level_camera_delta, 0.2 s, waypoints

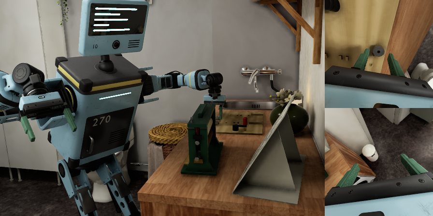R -322 241 884, 45 71 -54, -77 0 -64, 110. L 265 441 1733, 0 100 0, -93 0 36, 50. Base. Camera 1381, -1 21 98, 100 6 0

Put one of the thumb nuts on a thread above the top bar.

R500500500 L501519499500500500500 B500500500
